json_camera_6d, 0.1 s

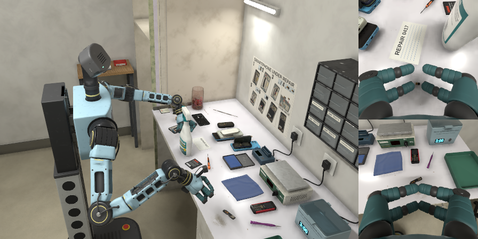R 133 305 1342, 73 51 45, 18 49 -85, 0, tips 19 -6 109, 19 7 109, -19 7 109, -19 -6 108. L 59 92 1964, 35 93 -8, -84 27 -48, 12, tips 19 14 109, 19 -14 109, -19 -14 109, -19 14 109. Base. Camera 1087, 0 -87 -50
{"right": {"position": [0.133, 0.305, 1.342], "rotation": [0.655, -0.706, -0.270, 0.179, 0.491, -0.852], "gripper": 0.000, "thumb": [0.019, -0.006, 0.109], "index": [0.019, 0.007, 0.109], "middle": [-0.019, 0.007, 0.109], "ring": [-0.019, -0.006, 0.108]}, "left": {"position": [0.059, 0.092, 1.964], "rotation": [0.421, -0.237, -0.876, -0.837, 0.269, -0.476], "gripper": 0.012, "thumb": [0.019, 0.014, 0.109], "index": [0.019, -0.014, 0.109], "middle": [-0.019, -0.014, 0.109], "ring": [-0.019, 0.014, 0.109]}, "base": [0.000, 0.000, 0.000]}

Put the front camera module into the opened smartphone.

{"right": {"position": [0.133, 0.305, 1.342], "rotation": [0.654, -0.706, -0.270, 0.179, 0.492, -0.852], "gripper": 0.000, "thumb": [0.019, -0.006, 0.108], "index": [0.019, 0.005, 0.107], "middle": [-0.019, 0.006, 0.108], "ring": [-0.019, -0.005, 0.107]}, "left": {"position": [0.059, 0.101, 1.968], "rotation": [0.417, -0.234, -0.878, -0.841, 0.267, -0.470], "gripper": 0.012, "thumb": [0.019, 0.014, 0.109], "index": [0.019, -0.014, 0.109], "middle": [-0.019, -0.014, 0.109], "ring": [-0.019, 0.014, 0.109]}, "base": [0.000, 0.000, 0.000]}
